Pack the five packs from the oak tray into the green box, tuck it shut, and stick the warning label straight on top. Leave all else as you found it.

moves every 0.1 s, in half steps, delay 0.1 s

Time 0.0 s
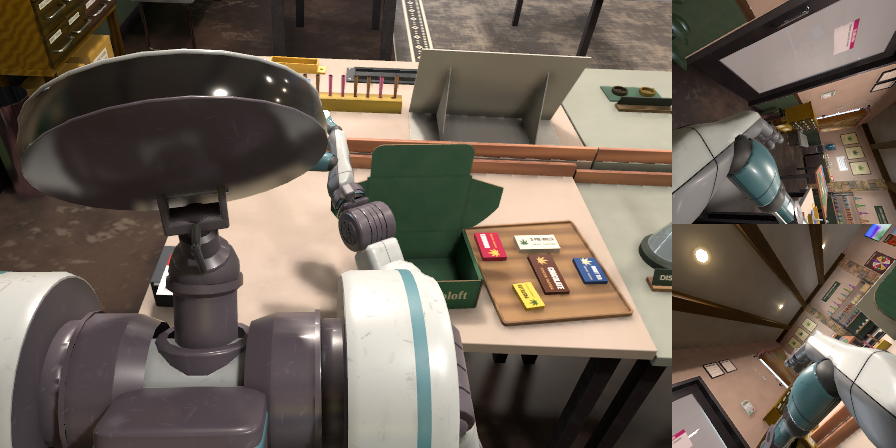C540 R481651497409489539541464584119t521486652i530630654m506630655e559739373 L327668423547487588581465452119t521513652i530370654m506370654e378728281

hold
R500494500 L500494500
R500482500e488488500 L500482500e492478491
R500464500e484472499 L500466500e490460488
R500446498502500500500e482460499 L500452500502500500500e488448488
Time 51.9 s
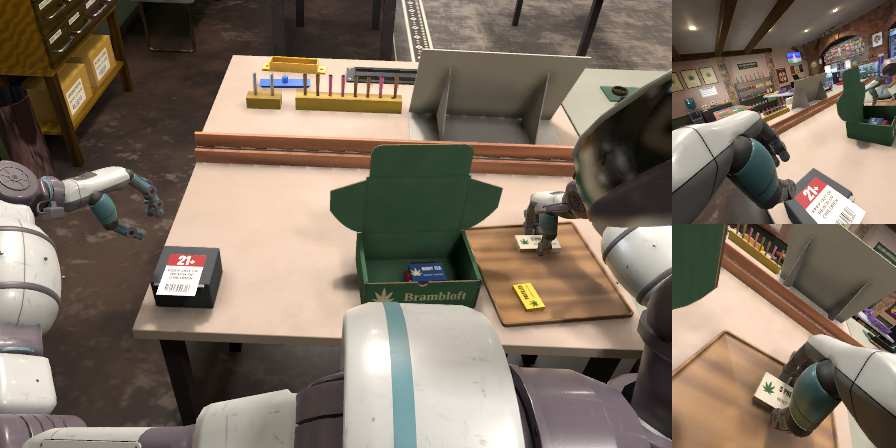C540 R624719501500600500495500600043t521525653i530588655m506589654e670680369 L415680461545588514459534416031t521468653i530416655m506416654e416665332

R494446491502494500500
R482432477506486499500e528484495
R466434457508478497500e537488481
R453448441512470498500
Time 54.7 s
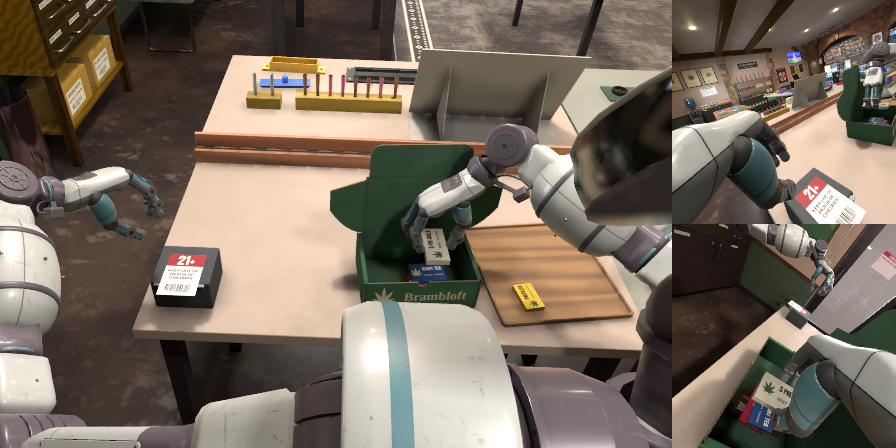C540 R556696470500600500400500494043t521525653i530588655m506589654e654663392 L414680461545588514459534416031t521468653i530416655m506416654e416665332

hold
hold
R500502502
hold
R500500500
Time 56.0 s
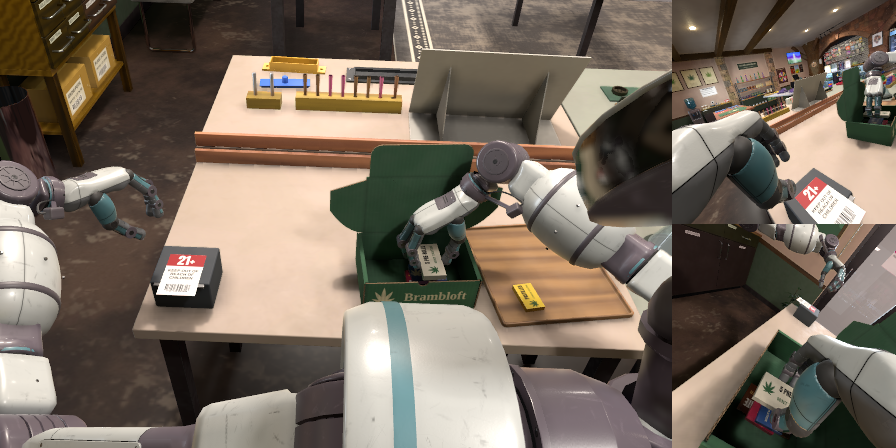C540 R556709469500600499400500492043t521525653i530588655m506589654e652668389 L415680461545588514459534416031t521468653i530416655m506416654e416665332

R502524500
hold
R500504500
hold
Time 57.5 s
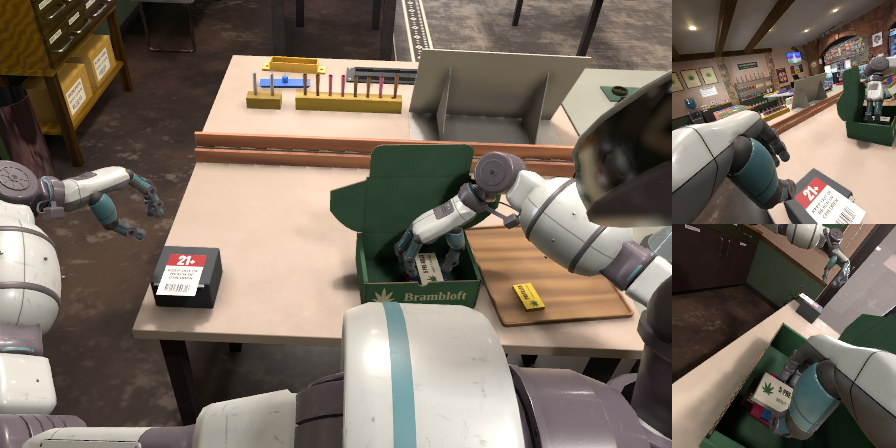C540 R556711469500600500400500492056t521519653i530596655m505595655e653668389 L415679461545588514459534416031t521468653i530416655m506416654e416665332

R500446500
R504426499502500502500
R515428495513498504500
R530450489525498506500
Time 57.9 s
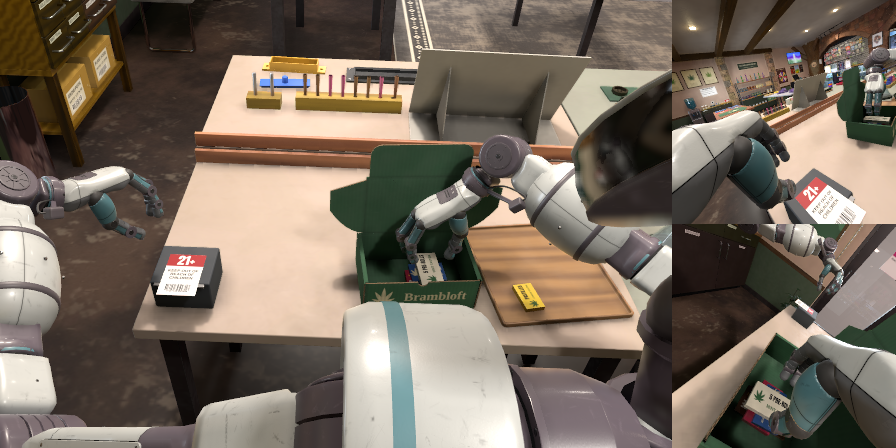C540 R557699469499600504400499491055t521521653i530596655m505596655e656665390 L414680461545588514459534416031t521468653i530416655m506416654e416665332

R546476484534498508500
R556492482534498510500
R576500481530496507500
R594502477525494504500
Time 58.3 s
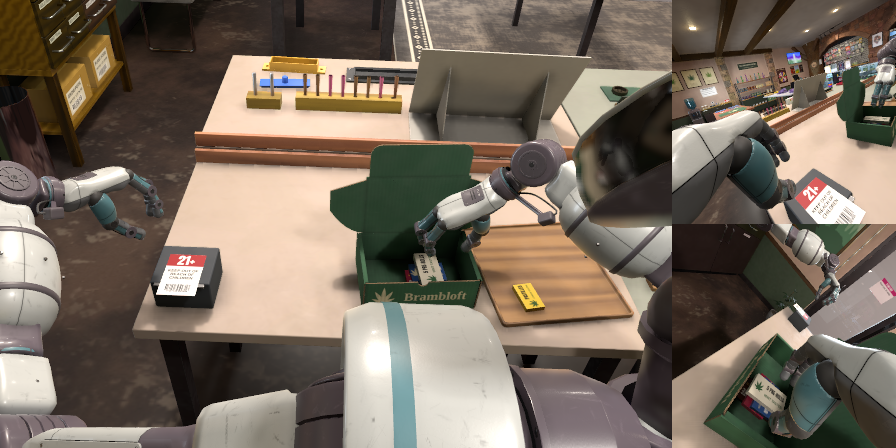C540 R567696466493596526401496489055t521521653i530596655m505596655e672668379 L415679461545588514459534416031t521468653i530416655m506416654e416665332

R608500479516494499500e592488437
R612506476506494497500
R612508480499494496500
R608520481495494495500
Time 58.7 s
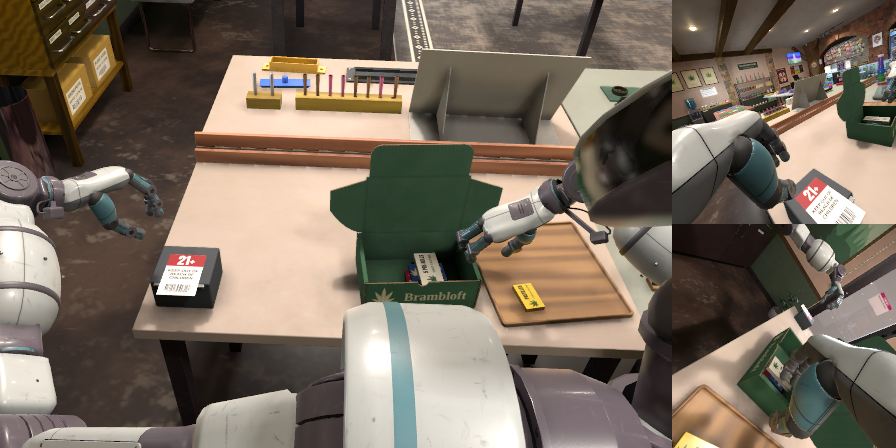C540 R590696462493594533401498485055t521521653i530596655m505596655e689666367 L415679461545588514459534416031t521468653i530416655m506416654e416665332

R599532485493496495500
R581540488491496495500
R555536490491498497500
R532524494494498499500
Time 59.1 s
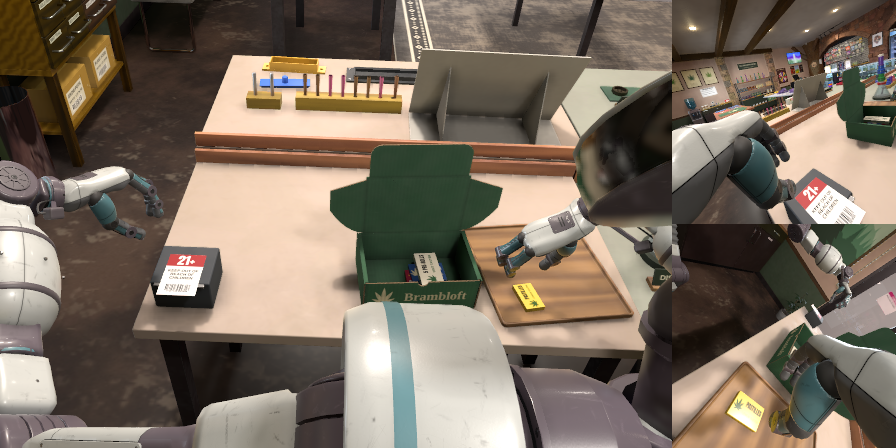C540 R606703459494596529402500482055t521521653i530596655m505596655e696664360 L415679461545588514459534416031t521468653i530416655m506416654e416665332

R514512500
R506506501498500498500
hold
hold
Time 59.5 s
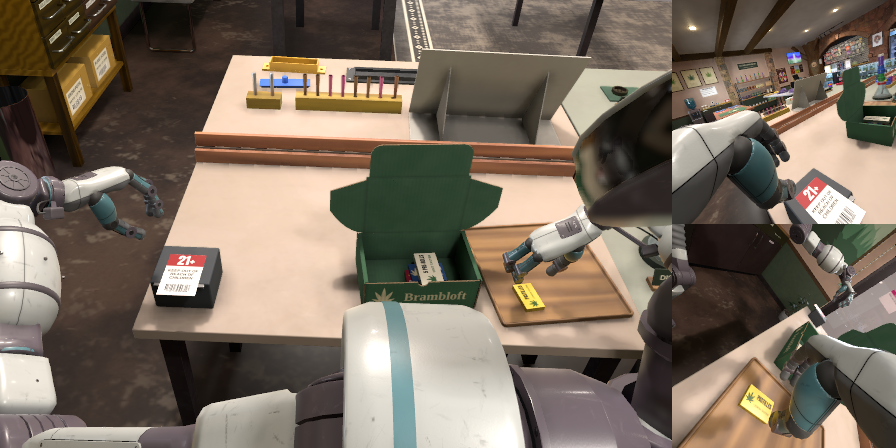C540 R608705459495596527402500482055t521521653i530596655m505596655e697664360 L415679461545588514459534416031t521468653i530416655m506416654e416665332

hold
R500506500496500499500
R500516500489500498500
R502530502479498496500
R503542504473498495500
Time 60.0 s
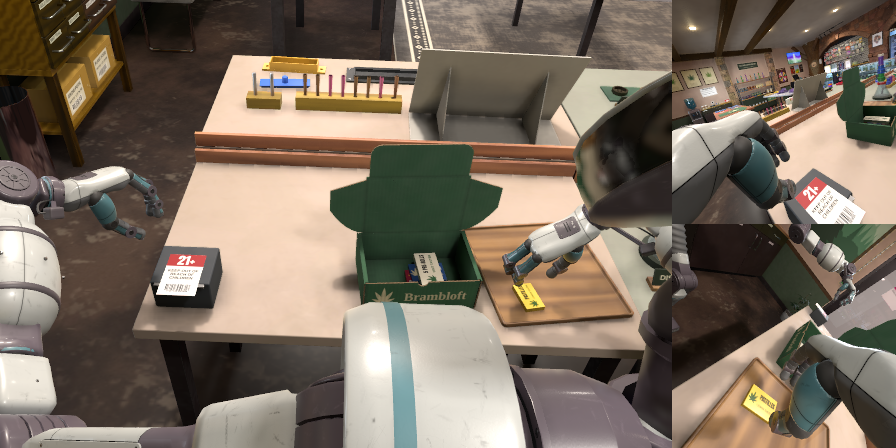C540 R609708458496598520402500481055t521521653i530596655m505596655e694664362 L415679461545588514459534416031t521468653i530416655m506416654e416665332

R503548506468498493500
R501546506470500493500
R501540504481500495500
R500534500491500497500
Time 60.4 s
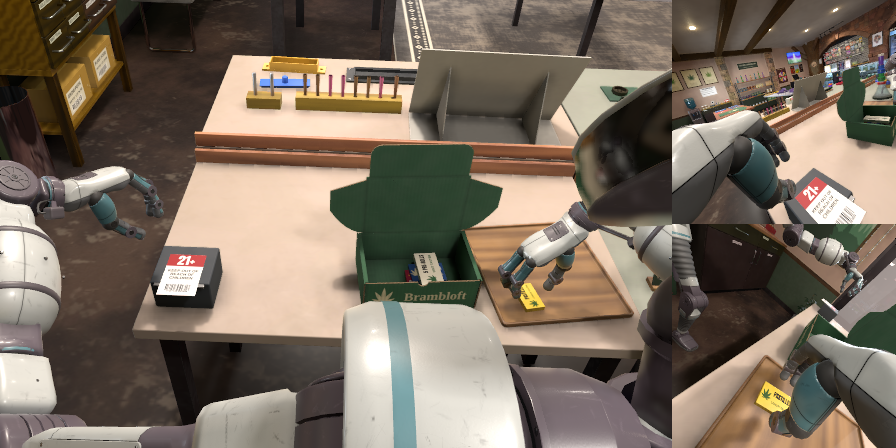C540 R609717459499600501402500480055t521521653i530596655m505596655e687665369 L414680461545588514459534416031t521468653i530416655m506416654e416665332

R502528498
R500522498
hold
R500506502
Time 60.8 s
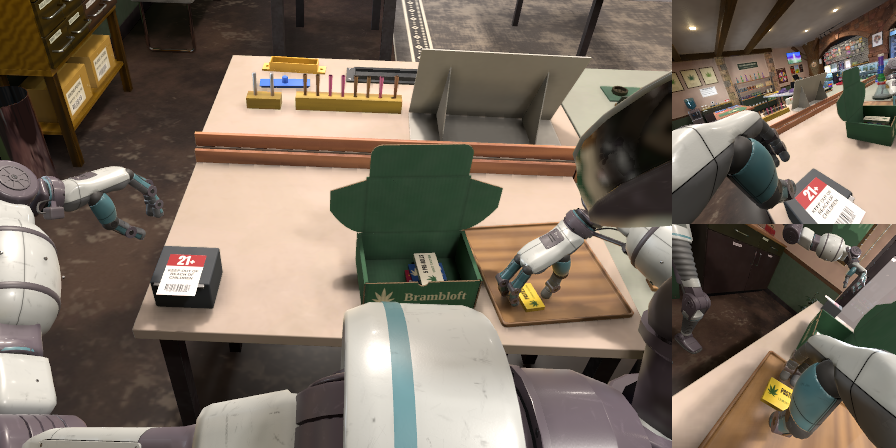C540 R609721458500600500402500480054t521521653i530595655m505596655e686667369 L415679461545588514459534416031t521468653i530416655m506416654e416665332

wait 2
R502504500t500502500i499498500m500498500
R502500500t500505500i499495500m500495500
hold
R500500502t500505500i500495500m500495500
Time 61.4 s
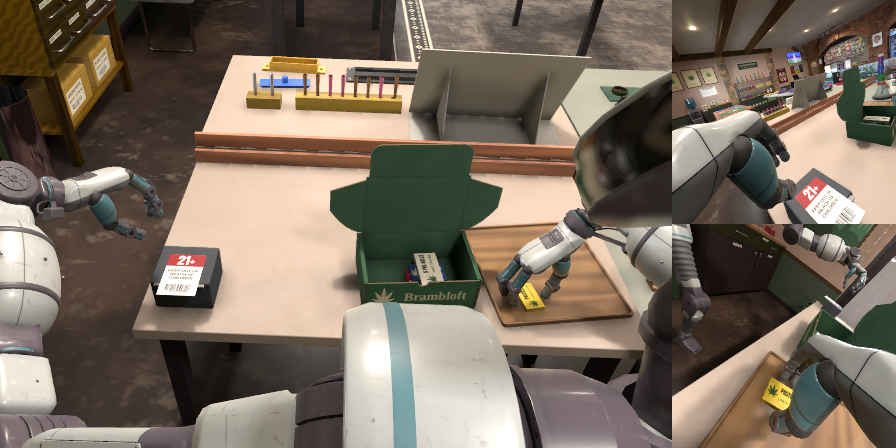C540 R609721458500600500402500480049t521523653i530593655m505592654e686667369 L414680461545588514459534416031t521468653i530416655m506416654e416665332

Rt500504500i500495500m500495500
Rt500504500i500494500m500495500
Rt500504500i500494500m500495500
Rt500499500i500498500m500499500
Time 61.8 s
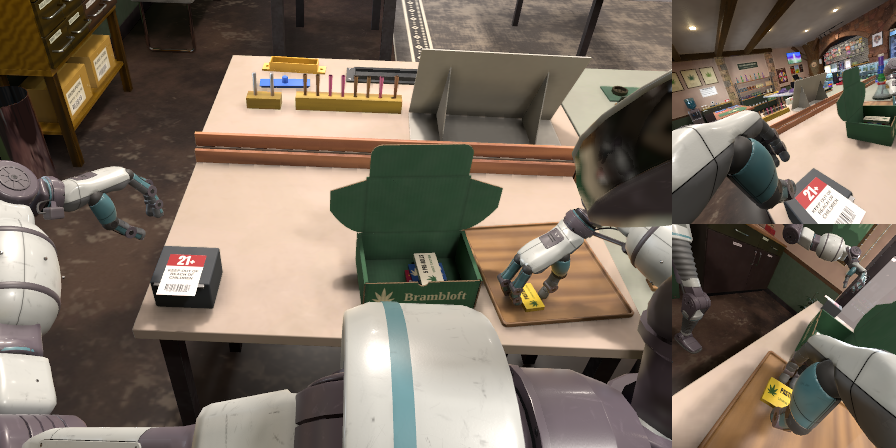C540 R609721458500600500402500480039t522527653i530587655m505587655e686667369 L415679461545588514459534416031t521468653i530416655m506416654e416665332

Rt500504499i500498499
Rt500508498i500496499m500498499
Rt501512498i500494499
Ri500493499m500497499
Rm501496499
R500498500i500492498
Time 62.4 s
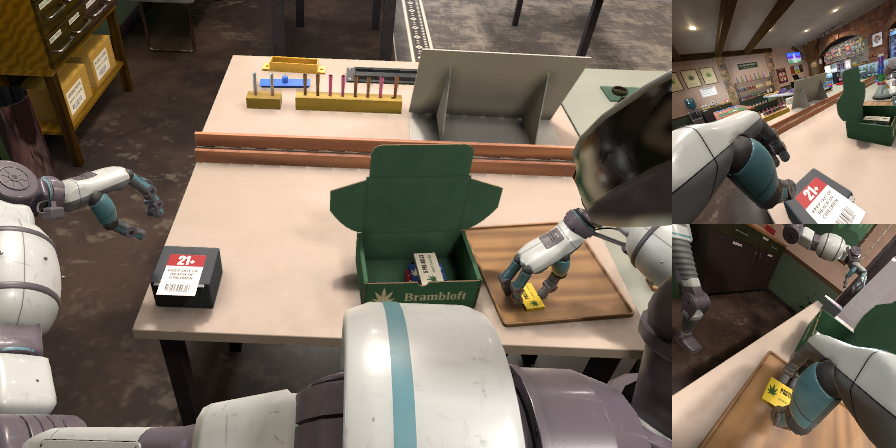C540 R609721458500600500402500480037t522529653i530586655m505587655e686667369 L415679461545588514459534416031t521468653i530416655m506416654e416665332

R500492500
R500480500m500496499
R500466500e509484506
R492450501e512478508
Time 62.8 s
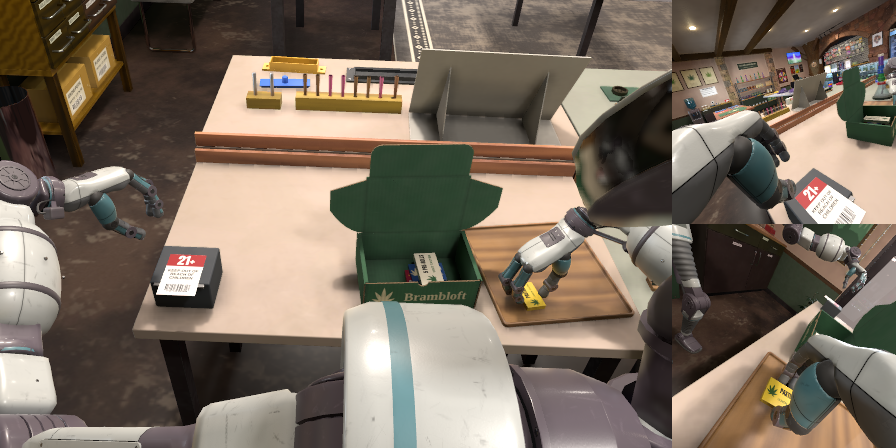C540 R609718458500600500402500480037t522528653i530585654m506586654e687665370 L415680461545588514459534416031t521468653i530416655m506416654e416665332

R480430503504502501500
R460422505513502504500
R439422509521504506500
R419432510523506506500
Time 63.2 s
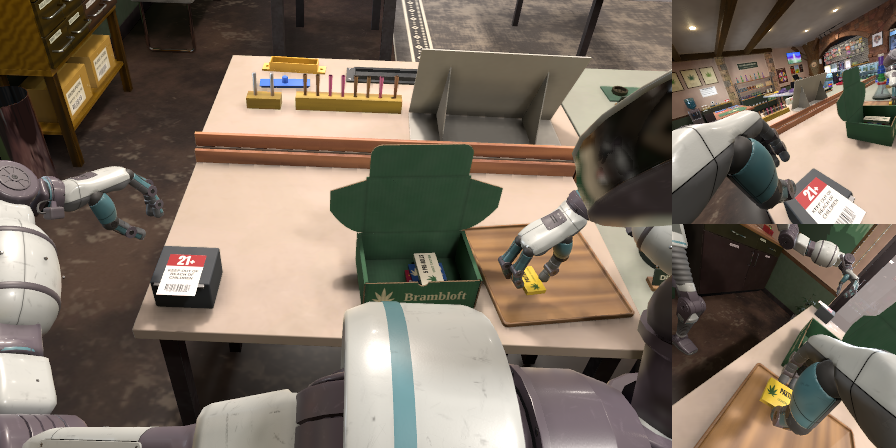C540 R604704460499600506402500481037t522528653i530585654m506586654e688662371 L415679461545588514459534416031t521468653i530416655m506416654e416665332

R409438512523506506500
R403450515517506505500
R398468518509506503500
R394486523496508501500
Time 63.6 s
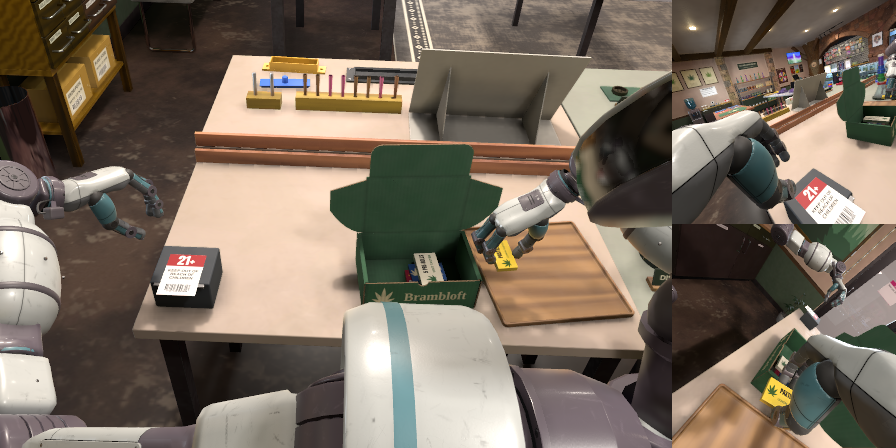C540 R586693463496598520401499486037t522528653i530585654m506586654e681663377 L415679461545588514459534416031t521468653i530416655m506416654e416665332

R391502525486508498500e415498562
R399516524479508498500
R411522524477506496500
R432520518479504498500
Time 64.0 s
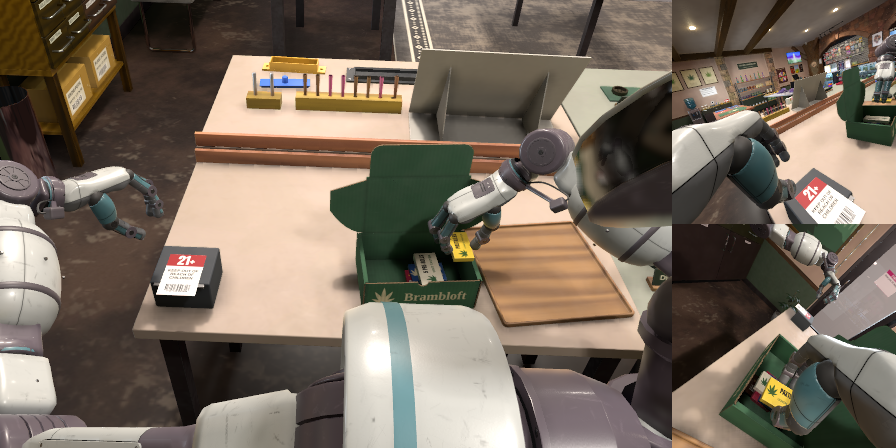C540 R565694467498600509400499491037t522528653i530585654m506586654e663663389 L414680461545588514459534416031t521468653i530416655m506416654e416665332

R455514510486504498500
R478506504494502499500
R492504501
R498502500500500500500
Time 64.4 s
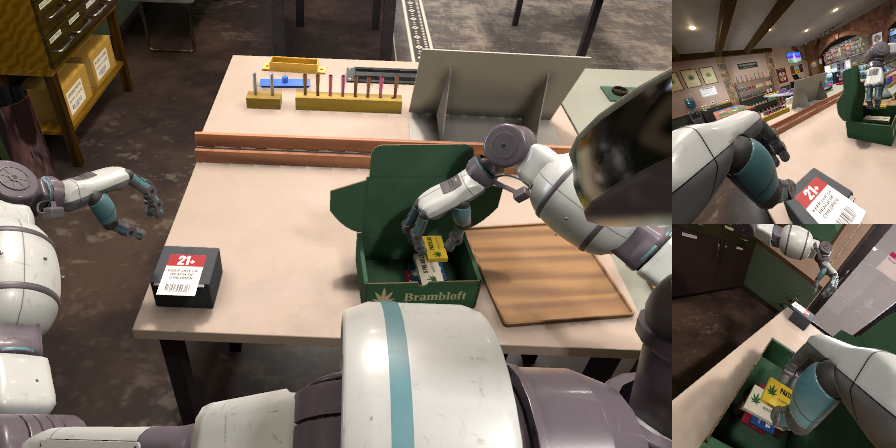C540 R556696469500600500400500493037t522528653i530585654m506586654e656662392 L414680461545588514459534416031t521468653i530416655m506416654e416665332

hold
hold
R500508500
R500518500
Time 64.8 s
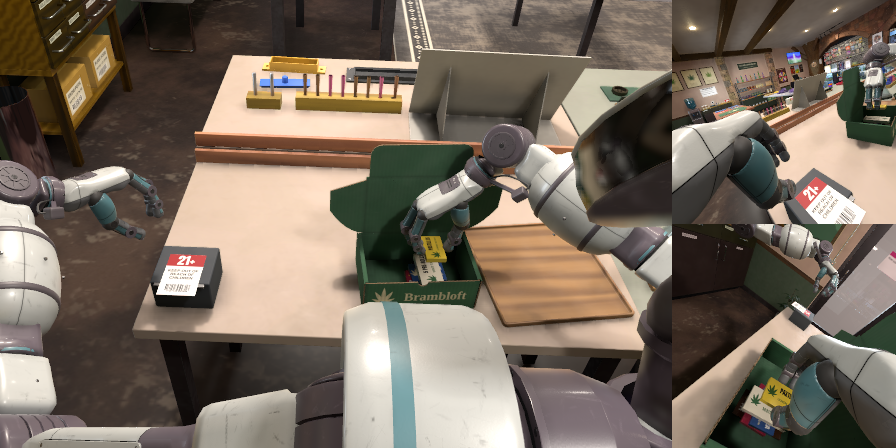C540 R556697469500600500400500493037t522528653i530585654m506586654e655662392 L414680461545588514459534416031t521468653i530416655m506416654e416665332

R498538498
R498550498
R497554496500498500500
R500544498
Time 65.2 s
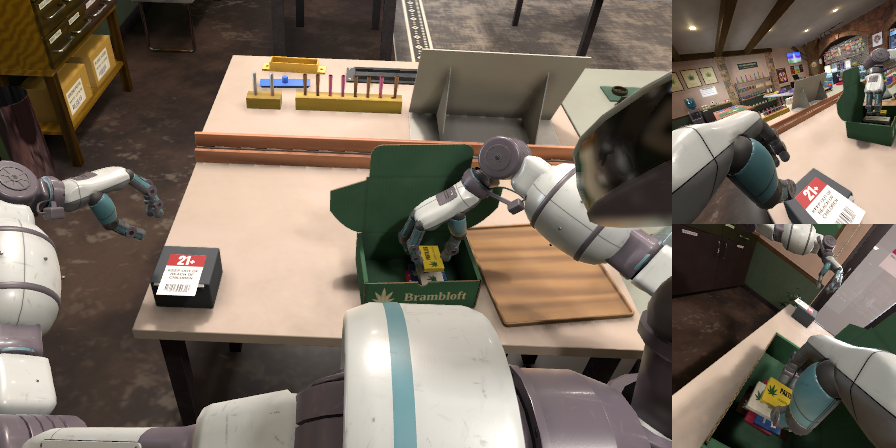C540 R556706468500600500400500493037t522528653i530585654m506586654e654666390 L415680461545588514459534416031t521468653i530416655m506416654e416665332

R500530498
R500518500
hold
hold
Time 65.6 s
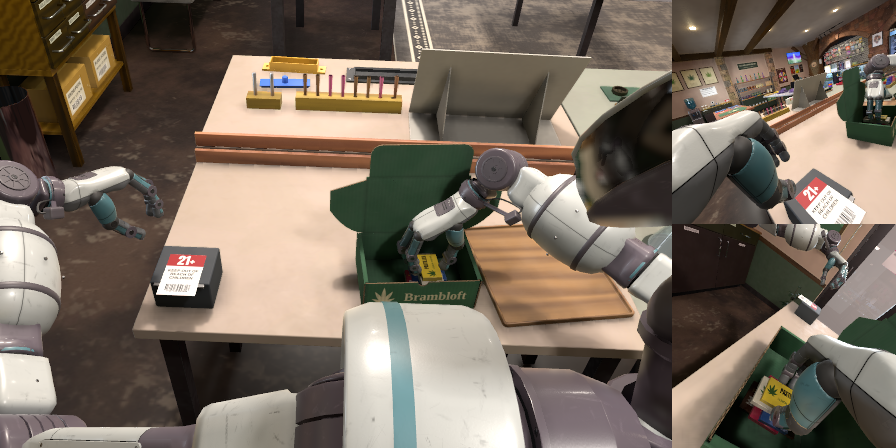C540 R556710468500600500400500492037t522528653i530585654m506586654e654667389 L415679461545588514459534416031t521468653i530416655m506416654e416665332

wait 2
R500504500
Rt501506499i500497499m500498499
Rt500499500i500499500m500499500
R500502500i500501500m500501500
R500500500m500501500
Rt500499500i500501500m500502500
R500498500i500501500m500502500
Rt500495500i500505500m500505500
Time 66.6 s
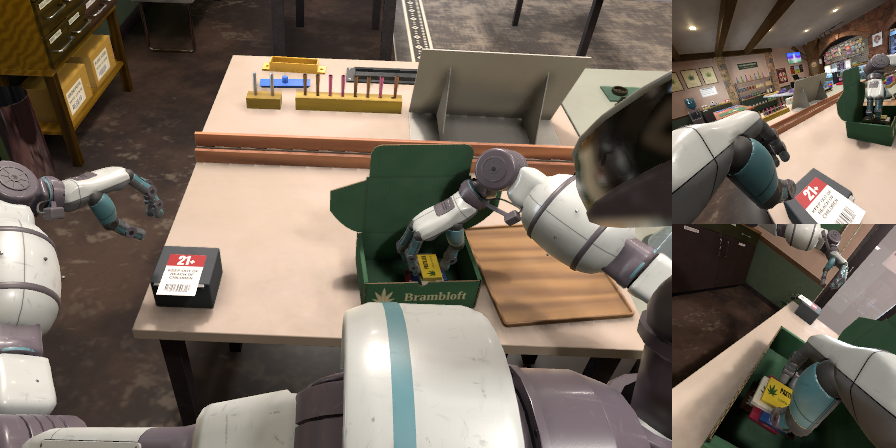C540 R556710468500600500400500492041t521526653i530587655m506588654e654667390 L415680461545588514459534416031t521468653i530416655m506416654e416665332

R500496500i500506500
R500490500t500498500i500504500
R500480500
R500474500t500501500
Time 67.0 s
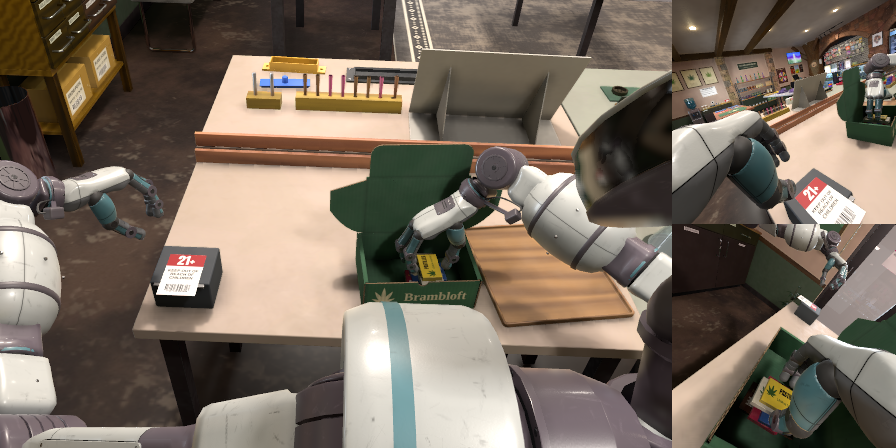C540 R556708468500600500400500492049t521523653i530592655m506592654e654667390 L415679461545588514459534416031t521468653i530416655m506416654e416665332

R500474500
R500482500
hold
R500498500
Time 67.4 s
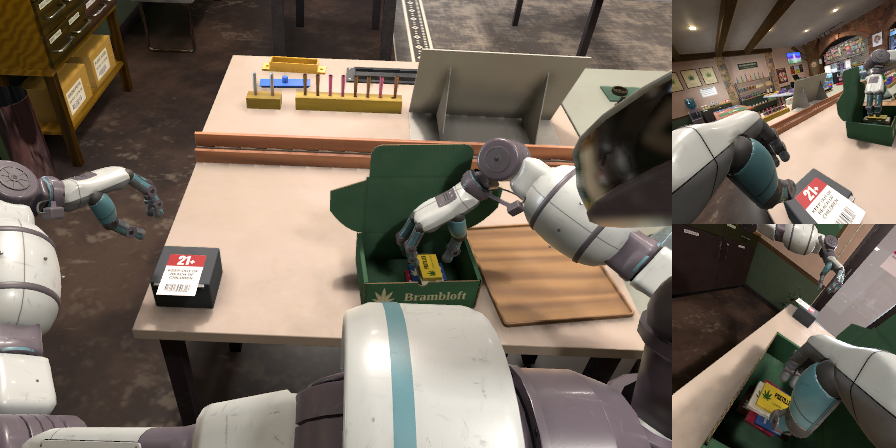C540 R556704468500600500400500492049t521523653i530592655m506592654e654665391 L415679461545588514459534416031t521468653i530416655m506416654e416665332

hold
hold
R500490500t500504500i500497500m500496500 L509500503502504502500m500499500
R502476502t500507500i500493500m500495500 L521498504505510505500t500495499i500504499m500501500
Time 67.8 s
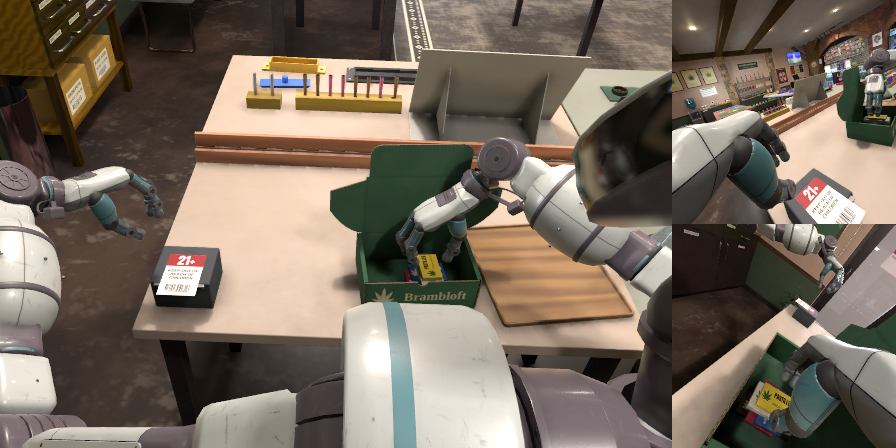C540 R555703468500600500400500492047t522524653i530592655m506591654e654665391 L415679461545588514458535416032t521468653i530416655m506415654e416665332

R515452505502496502500t500505500i500495500m500495500e516474509 L542496509510518508500t500499500i500502500
R534438510506492501500t500504500i500495500m500495500 L557496512512526512500t500497500i500502500m500501500
R562432520511484502500t500504500i500495500m500495500 L570496516513530514500t501491498i500506499m500503499
R581440522515478503500i500496500 L572494516515532516500t500501500i500499500m500501500
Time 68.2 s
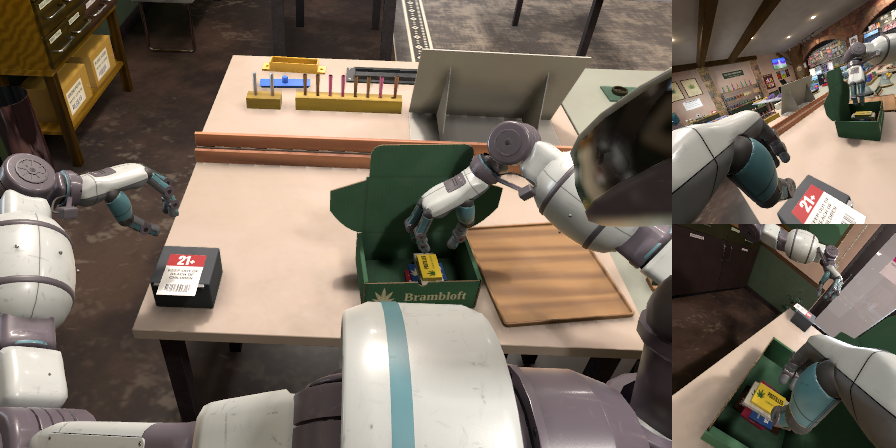C540 R562692470499600504401500486034t522530653i530585655m506585655e659660392 L425679464540591514443537427025t522463652i530420654m506417654e418666337

R592444528517474505500t500501500i500499500m500499500 L572494516515532516500t500503501
R591444531517474505500t500504499i500497499m500498499 L572494516515534514500
R584450530517472503500t500502500i500499500m500499500 L570494516515534514500
R577458531519472503500t500503500i500498500m500499500 L570496516515532514500
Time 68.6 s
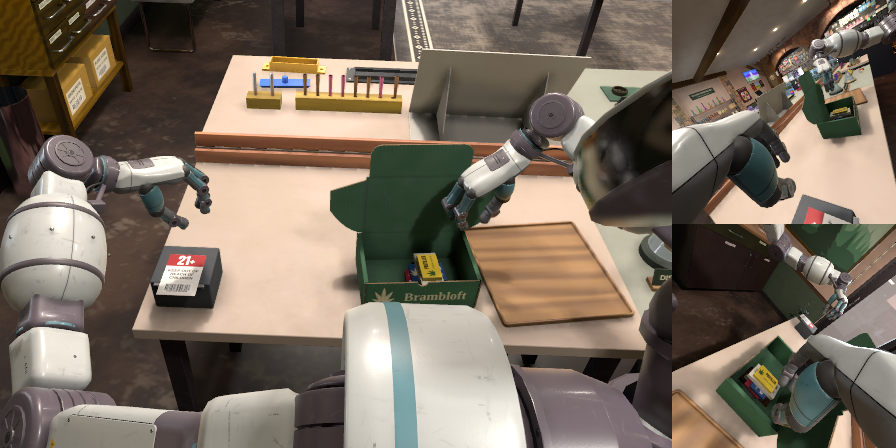C540 R580681476494598516405499468027t522534653i530581654m506582654e668654391 L439678467534593515424536446028t521466653i530418654m506417654e422666344

R562464530521470504500t500506499i500496500m500498500 L570496516515532514500
R552468531521470504500t499499500i500501500m500501500 L570494514515532514500
R540478530521470504500m500501500 L570494516515532514500
R531484527521470502500 L572494516515532514500
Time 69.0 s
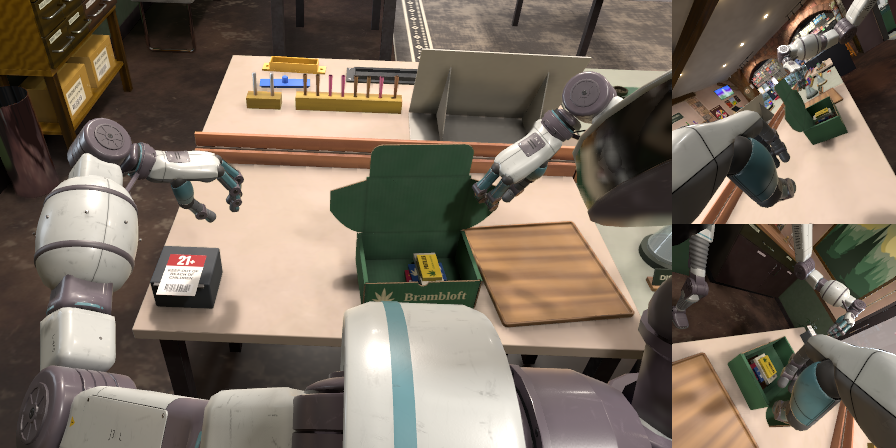C540 R590674483485595529414502449026t521535653i530581654m506582654e672650392 L453677470528594518411532468028t521466653i530418654m506417654e426666351

R522488522516476501500 L572496516515532514500
R515490518513484502500 L570494514515532514500
R508496509506492501500 L570496514515532514500
L570496514515532514500
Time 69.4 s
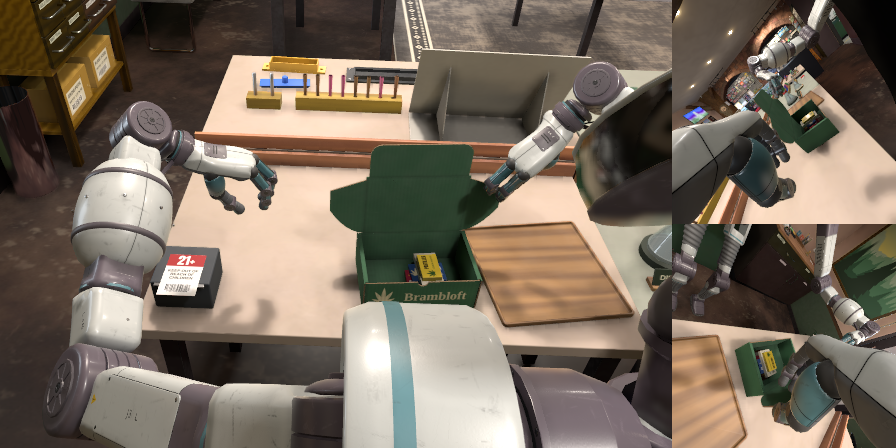C540 R594673487480591535421506439029t521533653i530582654m506582654e672648392 L467676473523595522403525493028t521466653i530418654m506417654e431666359

L571494514515534516500
L570494514515532516500
L570494514515532514500
L570496514515532514500
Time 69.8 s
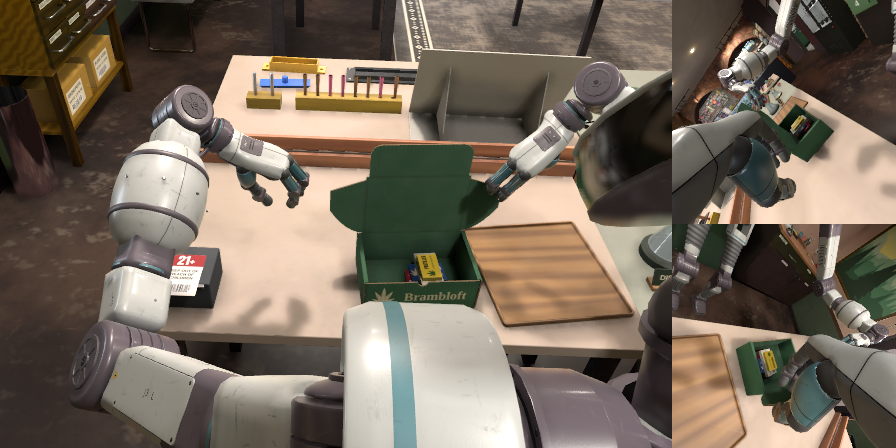C540 R594672487480592535421506439029t521533653i530582654m506582654e672648393 L481675476519594528402514517028t521466653i530418654m506417654e437665367

L570496514515532514500
L571496514515532514500
L570496514515532514500
L564494515515530514500
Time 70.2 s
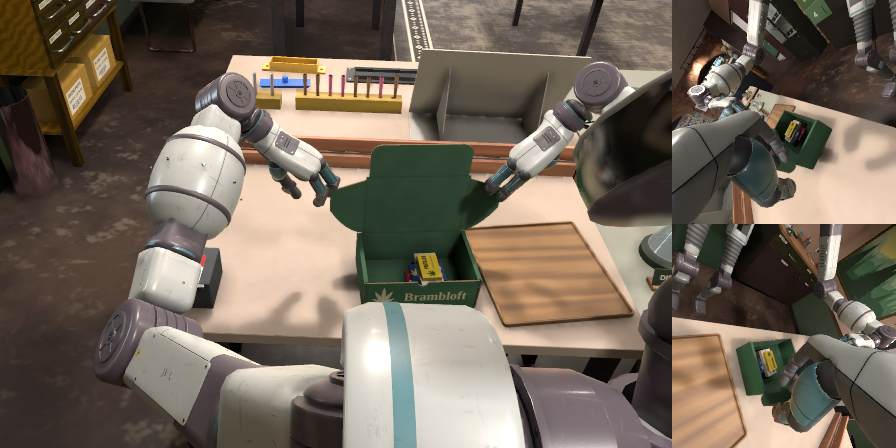C540 R594672487480592535421506439029t521533653i530582654m506582654e672648392 L495674479516593534408502540028t521466653i530418654m506417654e443663376

L546498510510522510500
L529498505507514507500
L514500502
L506498501502504500500
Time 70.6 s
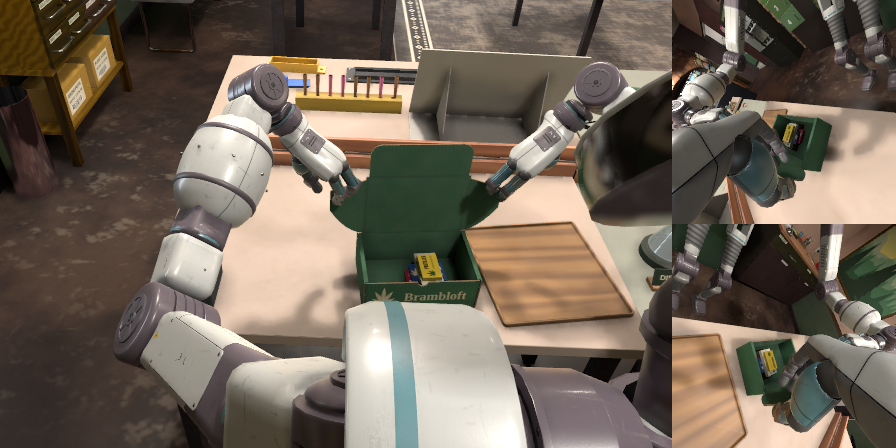C540 R594673487480592535421506439029t521533653i530582654m506582654e672648392 L502674481515592537413494550028t521466653i530418654m506417654e447662380

hold
L500500502500500500500
hold
hold
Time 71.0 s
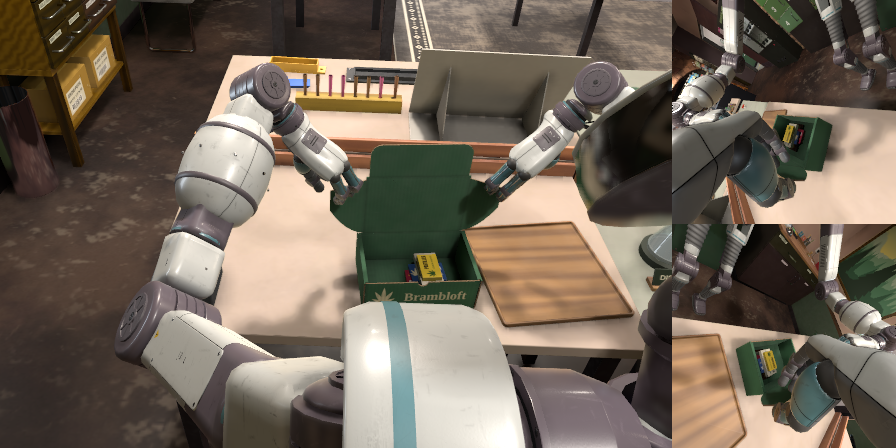C540 R594672487480592535421506439029t521533653i530582654m506582654e672648392 L503674481515591537414494550028t521466653i530418654m506417654e447662380

hold
R497502505499490496500t500498500i500502500m500502500 L501502506499508504500t500502500i500498500m500498500
R494506509500480490500 L504506511500516510500
R484510515500476488500 L511510518498522513500
R480516516500478488500 L518516519498522513500e512466532
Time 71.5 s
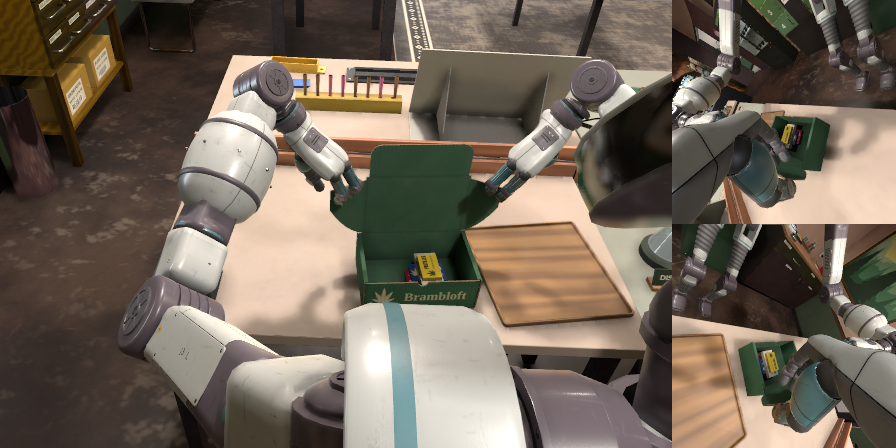C540 R593673488481592534427509432032t521532653i530584654m506584654e667645396 L503674483514592536418490556032t521468653i530416654m506416654e450659384

R471520511500482490500e468482524 L525518516500518510500e503464528
R470518503501488492500 L526516510499512506500e503476518
R469514495500500498500 L531514501498502500500
R472510493497510505500 L530510497497492494500
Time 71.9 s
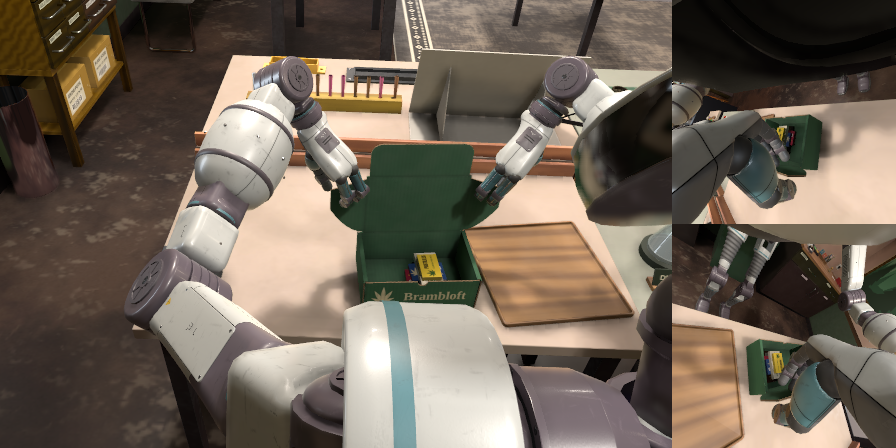C540 R587677489483593531436513425032t521532653i530584654m506584654e662643400 L508678485513593533425487565032t521468653i530416654m506415654e451654388

R482506491494520509500 L521506492496480490500
R490500490492526514500 L512500490494472487500
R496496487493532516500 L504498487493468483500
R495496485491534518500 L504496487493466481500
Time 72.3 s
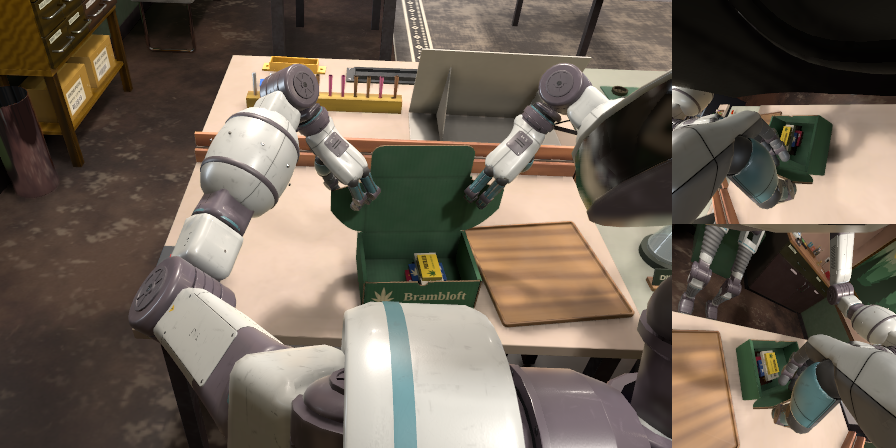C540 R584678488481594530425506435033t521531653i530584654m506584654e664648397 L512679484514594532416494554033t521469653i530416654m506415654e450659384

R496496487491536518500 L504496487495464481500
R496496489491536518500t501501500 L506496489495464481500m500501500
R496496487491534520500t501502500 L508496488494464479500
R493496485491534520500t501503500 L508496486492466479500t501498499m499502500
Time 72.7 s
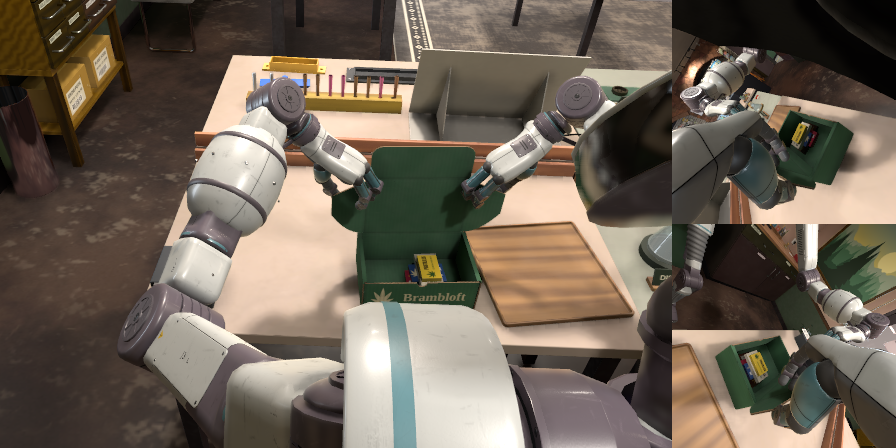C540 R583677485478593529411492455034t521530653i530584654m506585654e669655390 L513678481518593532405508531035t520470653i530416654m506414654e447666377

R493496485491534520500 L508496486494466479500t502497499
R489496486493536519500t502504500m499499500 L510496488497464480500t502496499m499502500
R487498486493536519500t502505500 L512498488497464480500
R487498484496534521500m499498500e527534455 L516498487499466480500t501491499i500504499m500503499
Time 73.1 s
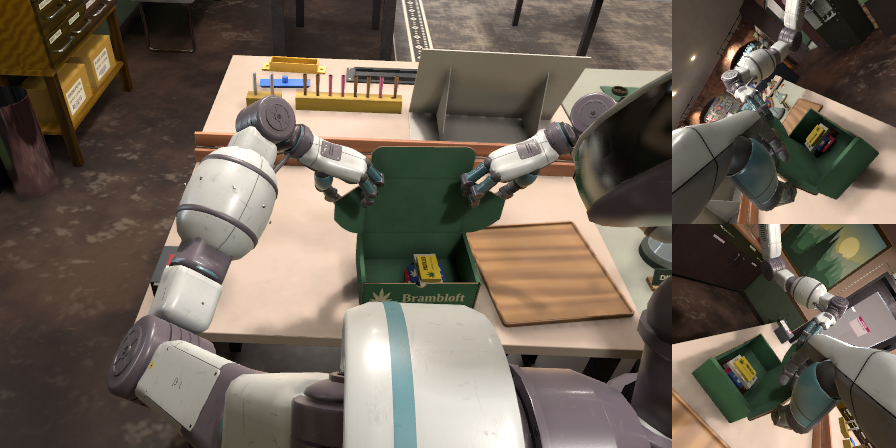C540 R581676482473592529405478479035t521529654i530584654m506585655e674663382 L515677479523592533403522507035t521471653i530416654m505416655e445673368

R485498484496532523500t502506499 L518498489498468478500t501485497i500507498m501504498
R483498485496530525500t501507499m500499500 L520498488500470476500t501484496i500508498m501504498
R481500487497528527500 L521500490501472473500t501489497i500504499m500502499
R480500487499524529500m501501500 L521500490503476471500t500506502i500494502m500496502
